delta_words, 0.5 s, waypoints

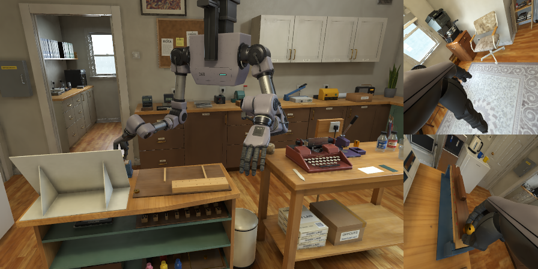R -443 510 1236, 1 100 0, -91 0 41, 24, tips 16 28 124, 22 66 126, 5 67 125, -12 43 56, -28 40 51. L 167 353 772, 0 100 0, 49 0 87, 96, tips 15 12 123, 26 -105 124, 5 -106 125, -16 -106 122, -40 -102 103. Base. Camera 1478, 0 30 95, 100 1 0

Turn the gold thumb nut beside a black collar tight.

R right 2 up 4 away 2 ccw 60 open 9t499495500i501505499m500503500r500497510l500497508 L left 1t500500500 B500500500
